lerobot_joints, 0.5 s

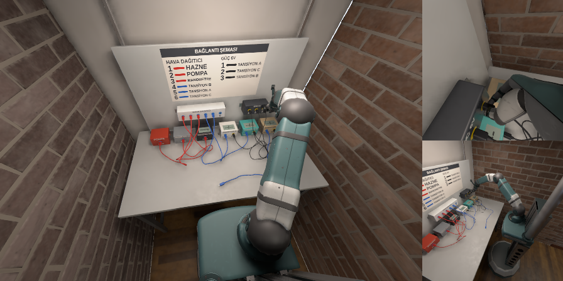R joints 26 50 70 27 84, 747 -295 207, 61 37 -70, 1 -89 -46, 0, tips 14 37 123, 16 59 125, 7 45 63. Torso joints 724. Base. Head -7 50. Camera 14 162 811, 64 -8 -77, -12 -99 0
{"j1.pos": 25.8, "j2.pos": 49.8, "j3.pos": 69.6, "j4.pos": 27.4, "j5.pos": 84.5, "grip.pos": 0, "thumb_x.pos": 14.1, "thumb_y.pos": 37.4, "thumb_z.pos": 123.2, "index_x.pos": 15.7, "index_y.pos": 59.1, "index_z.pos": 125.2, "middle_x.pos": 6.9, "middle_y.pos": 44.8, "middle_z.pos": 62.7, "t1.pos": 723.9, "forward.pos": 0.0, "left.pos": 0.0, "turn_left.pos": 0.0, "pan.pos": -6.8, "tilt.pos": 50.1}

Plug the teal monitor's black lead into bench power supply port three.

{"j1.pos": 25.9, "j2.pos": 50.1, "j3.pos": 69.3, "j4.pos": 26.9, "j5.pos": 84.2, "grip.pos": 0, "thumb_x.pos": 21.4, "thumb_y.pos": 72.5, "thumb_z.pos": 104.3, "index_x.pos": 23.8, "index_y.pos": 21.6, "index_z.pos": 103.1, "middle_x.pos": 6.9, "middle_y.pos": 44.8, "middle_z.pos": 62.7, "t1.pos": 723.9, "forward.pos": 0.1, "left.pos": 0.0, "turn_left.pos": 0.1, "pan.pos": -6.8, "tilt.pos": 50.1}
